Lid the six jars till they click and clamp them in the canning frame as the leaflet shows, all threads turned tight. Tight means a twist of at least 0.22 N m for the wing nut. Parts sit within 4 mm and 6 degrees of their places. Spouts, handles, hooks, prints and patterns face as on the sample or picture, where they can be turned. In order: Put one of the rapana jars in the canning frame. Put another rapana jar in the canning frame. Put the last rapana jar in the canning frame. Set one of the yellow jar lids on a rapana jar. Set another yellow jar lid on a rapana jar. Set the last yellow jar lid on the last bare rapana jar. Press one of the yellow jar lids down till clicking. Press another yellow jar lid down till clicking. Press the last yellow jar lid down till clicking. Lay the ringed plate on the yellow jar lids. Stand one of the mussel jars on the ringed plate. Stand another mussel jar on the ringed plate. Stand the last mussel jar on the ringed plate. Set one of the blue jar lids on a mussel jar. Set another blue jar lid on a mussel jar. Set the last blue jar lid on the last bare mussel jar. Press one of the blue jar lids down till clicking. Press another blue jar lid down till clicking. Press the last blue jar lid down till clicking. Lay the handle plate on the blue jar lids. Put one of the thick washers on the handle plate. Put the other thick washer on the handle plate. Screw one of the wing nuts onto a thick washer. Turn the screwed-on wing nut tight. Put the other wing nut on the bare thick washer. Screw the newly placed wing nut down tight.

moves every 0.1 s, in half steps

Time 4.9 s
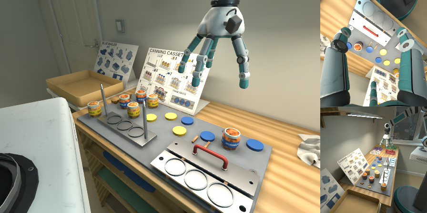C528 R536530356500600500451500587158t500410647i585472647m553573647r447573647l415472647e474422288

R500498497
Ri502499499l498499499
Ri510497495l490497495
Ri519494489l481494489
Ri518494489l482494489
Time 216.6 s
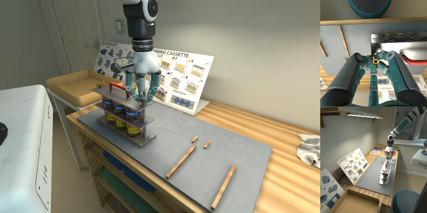C528 R488555372500600500510500600010t500487646i519493646m510514646r495508647l492496647e449422309

Ri488506494
Rm496490494
R500506497m496490495
R501504498
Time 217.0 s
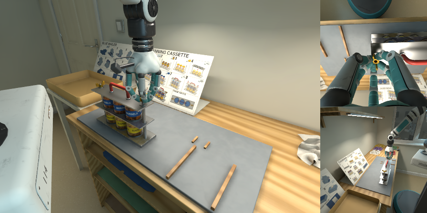C528 R488555372500600500510500600010t500487646i520493646m510514646r495507647l492496647e449422309

R503502500
R500504500
R499504502i488507494
R496504499
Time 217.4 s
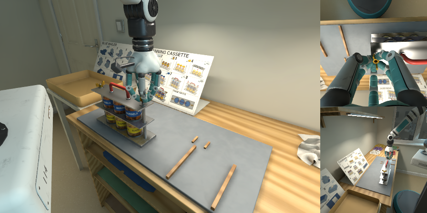C528 R488555372500600500510500600010t500487646i520493646m511514646r495508647l492496647e449422310

R494504498
R494504495
R495504493
R497504492m497489495
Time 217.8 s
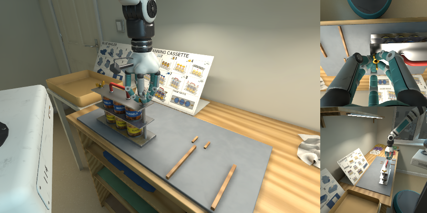C528 R487556372500600500510500600010t500487646i520494647m510514646r495508647l492497647e449422310

R502500491i487506493
hold
R504498493m496489494
R505498494
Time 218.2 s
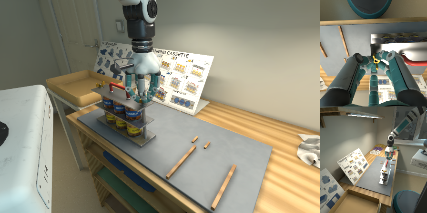C528 R487556372500600501510499600010t500489645i520494647m511514647r496509647l493498646e449422309

R505498497
R504498498
R503498500498500499500
R501500498
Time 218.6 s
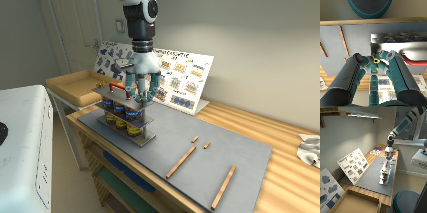C528 R488556372500600500510500600010t500489645i520493647m512514646r496508647l493498646e449422310

R500502497
hold
hold
R504500498
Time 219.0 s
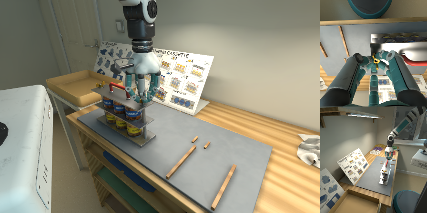C528 R488556372500600500510500600010t500489645i520493647m512514646r496508647l493498646e449422310

R506498500
R504498501m494490495
R502498501
R499498502
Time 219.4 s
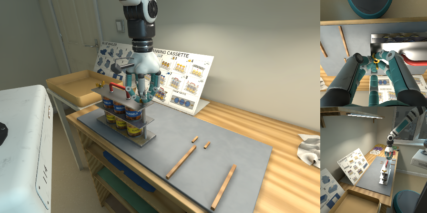C528 R488556372500600499510501600009t500489645i520493647m512513647r496508647l493498646e449422310

R497498500
R496498499
R495498496
R497498495
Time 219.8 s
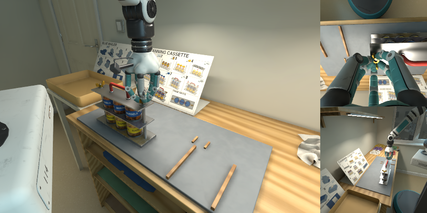C528 R487556372500600500510500600009t500489645i520493647m511513647r496508647l493497646e449422310

R497498492i487505493m492491493
R498498490
R501498490
R502498488
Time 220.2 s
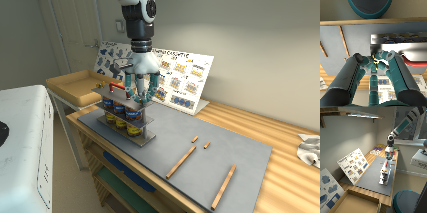C528 R487556372500600500510500600009t500489645i520493647m510514646r495508648l493498646e449422309

R503498490m493490494
R505500491
R505500494
R507500495
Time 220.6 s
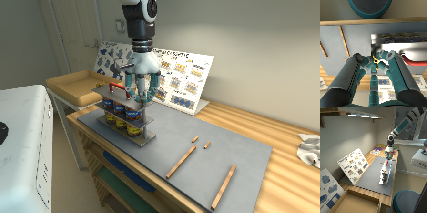C528 R488556372500600500510500600010t500489645i520493647m511514646r496509648l493498646e449422309

R507500498
R506500500
R504500501
R501502498
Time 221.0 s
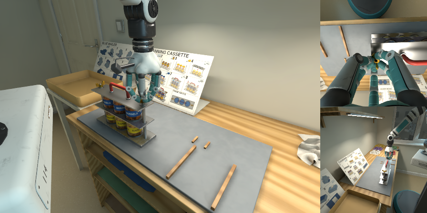C528 R488556372500600500510500600009t500489645i519491646m512513646r496509648l493498646e449422310

R498502496
R498502496
hold
hold
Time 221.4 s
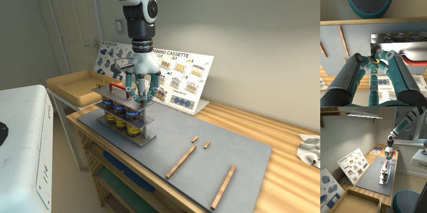C528 R488556372500600500510500600009t500489645i519491646m511513646r496508648l493498646e449422310

R504500498
R508498499
R506498502
R503498505
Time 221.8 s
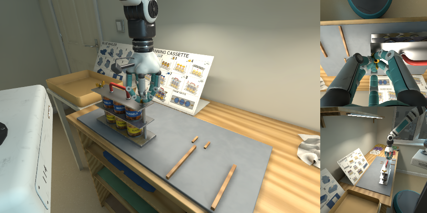C528 R488556372500600499510501600009t500489645i519490646m512513646r496508647l493498646e449422310

R500498503
R497498503
R496498502
R494500500
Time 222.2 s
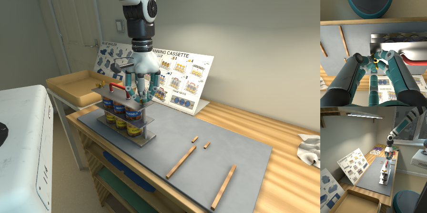C528 R487556372500600499510501600008t500489645i519490646m511512646r496508647l493498646e449422310

R494500498
R494498495
R495498493
R497500492
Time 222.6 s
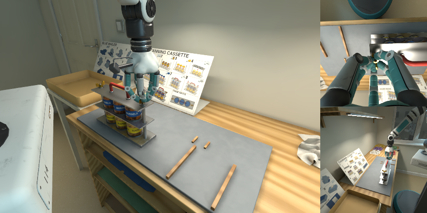C528 R487556372501600500510500600008t500489645i518491646m510513646r495508648l492498646e448422310

R498500490
R499500489
R500500487
R503500487
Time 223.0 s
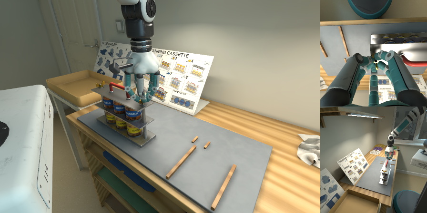C528 R487556372501600500510500600009t500490644i518492646m510514646r495509648l493498646e448422309

R505500488
R508500491
R508502494
R510502495
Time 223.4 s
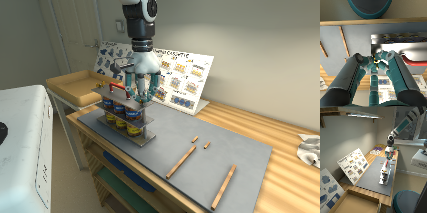C528 R488556371500600500510500600010t500490644i519492646m512514647r496509648l493499646e449422309

R510502498
R508502499m491490493
R507502501
R506502502
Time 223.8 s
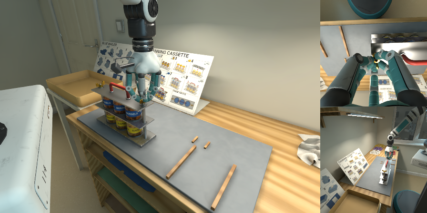C528 R488556372500600500510500600009t500490644i519491646m512513646r497509647l493499646e449422310

R503504500t500500501i496504498m496497498r502493496l503500498
R500504497t500501500i494505497m494496497r503491495l505501497
R500504494t500504498i490507495m492492495r506488492l509503494
R501504496t500507496i488507494m491490494r507486491l512504493
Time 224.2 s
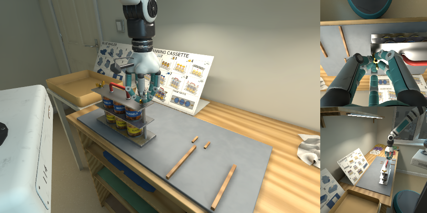C528 R487556372500600500510500600010t500489645i519491646m511514646r496509648l493498646e449422310

hold
Rt500506497
Rm492491494
R500502500
R497500503500500500500
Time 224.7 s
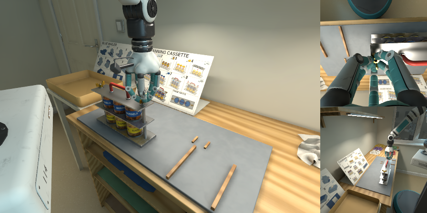C528 R487556372500600500510500600009t500489645i518491646m511513646r496509648l493498646e449422310

R499502502
R500504500r508487491
hold
hold
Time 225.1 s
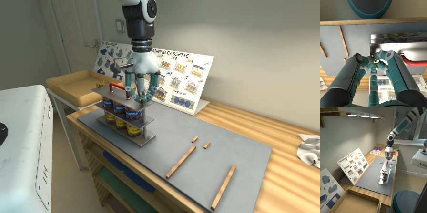C528 R487556372500600500510500600009t500489645i517491646m511513646r495509648l493498646e449422310

R497500500492500494500
R496498502485500490500
R497500503482500487500
R497500503480500486500
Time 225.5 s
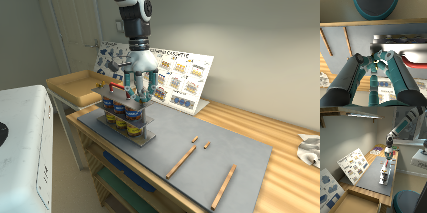C528 R487556372506599490510509599009t500489645i517491646m510513646r495509648l493498646e448423313

R497498503479500485500
R497500503480500486500
R499502502489500491500
R498502499
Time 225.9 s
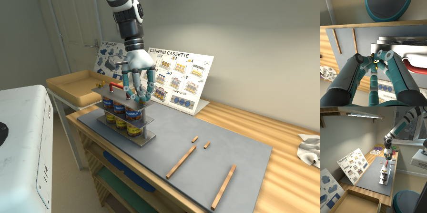C528 R486556373515596477511521597009t500490645i516491645m511513646r495509648l493498646e448425319

R500502497t500503498i494506497m494494496r506489493l508502495
R500502497500500500500
hold
hold
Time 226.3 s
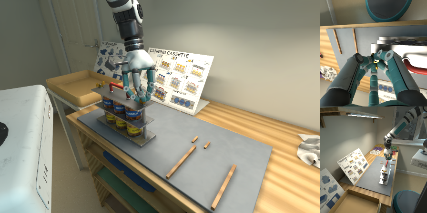C528 R486556373515596477511522597009t500489645i517490646m511513646r495509648l492498646e448426320

R500500497t500502499i494505497m495495497r505491494l507502496
R500498497t500496500i498504498m498499498r500498496l498499498
R501498496507500504500t500490501i503502500m502504500r494507498l489496500
R501500493513500509500t500488502i505502501m503505501r492509499l486495501
R501500490521500513500t500489502m503506501
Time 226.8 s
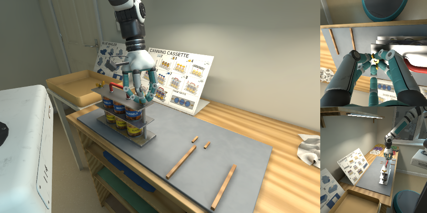C528 R486556373511598483510516598023t500479646i520491646m513516646r490515646l482494646e448425317

R503500490524500515500i504503501r495506501l493498501
R503500490524502515500t500499500m501502500
R502502491520500514500i501500500r499501500
R501502493512500508500
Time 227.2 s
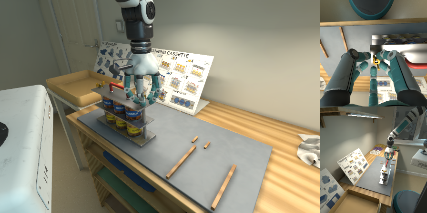C528 R487557372500600499510501600031t500477646i522493647m514519647r486519647l478493647e449422311

Ri499499500
hold
hold
Rt500503500i497501500m498497500r502497500l504501500
Rt500505500i495502500m497496500r503496500l505502500
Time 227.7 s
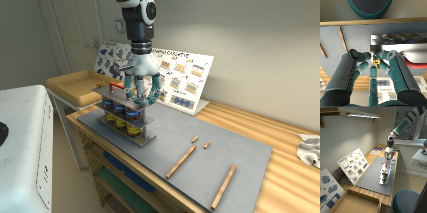C528 R487557372500600500510500599028t500478646i521493647m513518647r487517647l479493647e449422310

Rl505502500
Rt500505500i499501500m500500499r503496500l506502500
Rt500505500i500500499m500500499r503496500l506502499
Rt500505500r503496500l506502499
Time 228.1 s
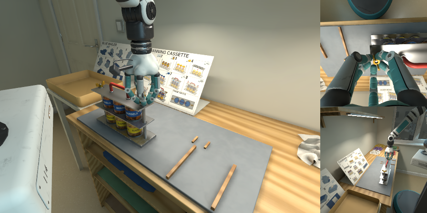C528 R487557372500600500510500599020t500484647i520493647m513518647r491513647l486496647e449422310

Rt500505500r503496500l506502500
Rt500505500r503495500l505501500
Rt500505500r503495500l505501500
Rt500505500r504495499l507502501
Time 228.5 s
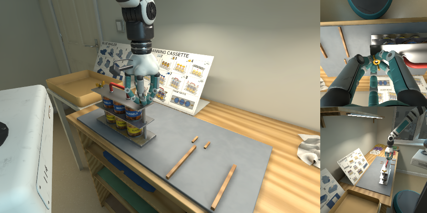C528 R487557372500600500510500599014t500489647i520493647m513518647r493510648l490497648e449422310

Rt500501499r501498499l508502501
Rt500504497i495502498m497496498r504494496l506502495
Rt500508495i490503496m494492496r507490493l511503491
Rt500510494i487504494m492489494r509487491l513504488
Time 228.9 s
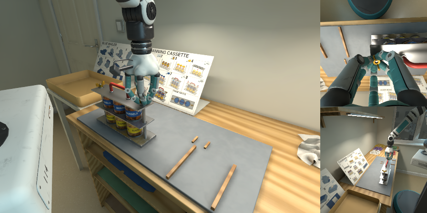C528 R487557372500600499510500599012t500490647i519493646m512517646r494510648l492498648e449422310

hold
Ri489505494
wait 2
R500498497t500507496i491504495m495492495r507489492l510503493
R500500497502504501500t500506497i493503496m496494497r506490494l509502495
R498500496502528501500
R497500495500554500500
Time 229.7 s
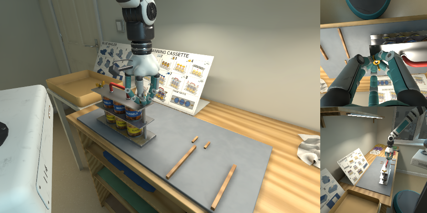C528 R487557371500600500519500598012t500490646i518493646m513516646r494510648l491498647e449422310

R497500495500580500500m495494496l509502494
R494500495500596500500t500507496i493505496m494493495r507489493l510503493
R494500495500604500500t500508496i492506496m493492495r507488492l511503493
R493500496500606500500t500509495i491506495m492491494r508487491l513503492
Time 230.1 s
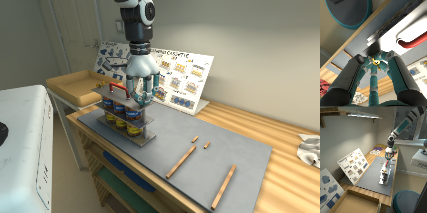C528 R486557371500600500576500565012t500490646i518493646m513516646r494509648l492498647e449422310

R494500498500604500500
R493500499500604500500i491507495
R494500500500594500500
R496500499502578501500
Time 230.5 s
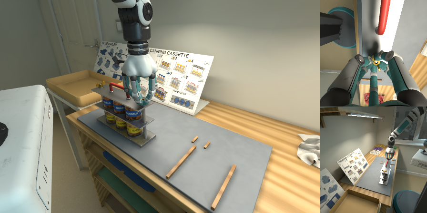C528 R484558371500600499600500495012t500490646i517493646m512516646r494509647l492498647e448422310

R498498499502548501500
R498498499500520500500t500508496i493507496m493492495r508489492l511503493
Rt500506497i495506497m495494497r506491494l509502495
hold
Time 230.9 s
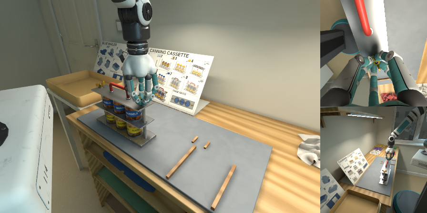C528 R484558371500600500596500472012t500490646i517493646m512517646r494510647l492498647e448422310

Ri495505497m495494497r506491494l508502495
Rt500503499i498502499m498497499r503496498l504501498
R500496497t500499500i500499500m500500499r500499500l500500499
R500492497m500500499r500501500l499500500
R501490498i501500499m500500499r500500499
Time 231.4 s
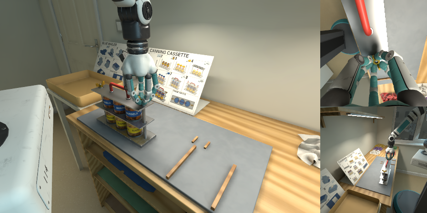C528 R484557371500600500596500473016t500488647i519492646m513518646r493511648l489498647e448422309

R503488497t500499500m500501500r500500499
R503488497t500498499i502500499m501502500r499501499l499499499
R507492495t500493499i506499500m503505500r496504499l495498499
R514496493t500487499i509498501m505508500r493508499l488496499
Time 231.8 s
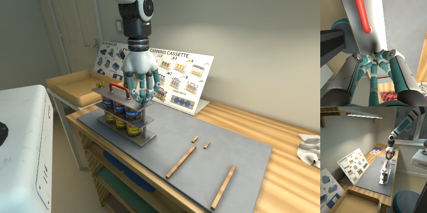C528 R485555371500600500596500473022t500483646i522492645m515520646r491513647l487497646e447421308

R518498491t500483499i512497501m507510500r492510499l486495500
R521500491t500482499i512497501m507510501r492510500l485495501
R522500490t500488500i512496501m508510501r493510500l487495501
R520498488t500492501i512496500m507510500r493510500l488496500
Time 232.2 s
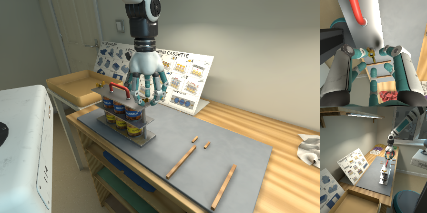C528 R490555369500600500596500473054t500464646i535488647m523532647r482525646l471491647e449422308

R520498488t500494501i512496500m507510500r493510500l488496500
R519498490t500492501i512496500m507510500r493510500l488496500
R514498502t500490500i512497500m507510500r493510500l488496500
R507498519t500489500i512497500m507510500r493510500l489496500
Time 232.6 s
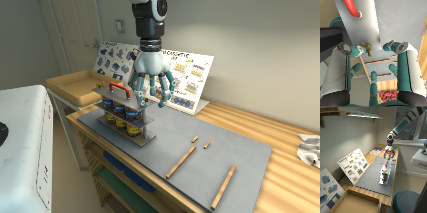C528 R494555369499600500596500473078t500457646i549484647m531543647r474536647l457486647e451422309

R512500526t500490500i509497500m506508500r494508500l491497500
R520500525t500488501i505498500l494498500
R528500519t500486501i501499500m501501500
R531500510t500486502i499500500
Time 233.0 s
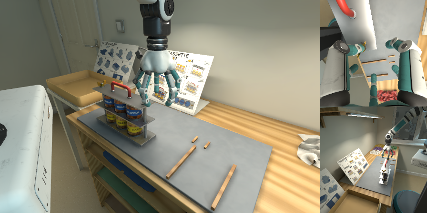C528 R498555372499600499597501474093t500450646i555482647m536549647r470542646l450484647e454424312

R530502499t500488501i498501500m499498500
R526502485t500492501i497501500m498498500
R518502476i497501500m498497500
R509500471t500503501i497501500m498497500
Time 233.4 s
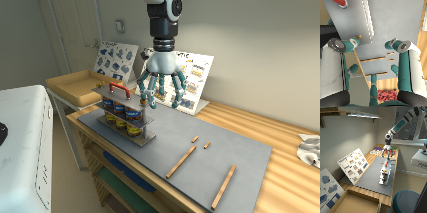C528 R502555369499600500596501474102t500434647i553483647m534547647r469543646l450484647e455424311

R495500469t500509501i497501500m498497500
R482500469t500510500m498497500
R471502478t500510500
R467502490t500507499
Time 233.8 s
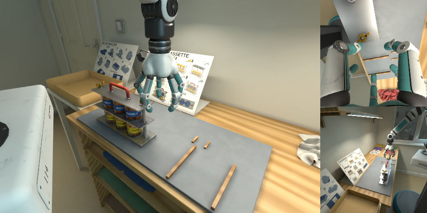C528 R499555364499600500596501472089t500449647i551483647m532544647r469543646l450484647e453422308

R466500503t500503500m499499500
R469500515t500499500
R479498524t500496500
R492498530t500494500
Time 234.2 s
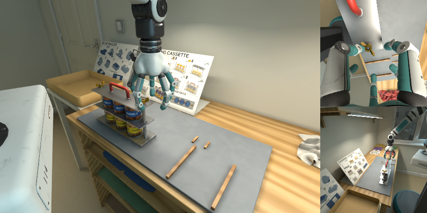C528 R493555368500600499596500473087t500451646i550484647m531543647r469543646l450484647e451422308

R507498529t500494500
R519498527t500495501
R527498518
R533498507
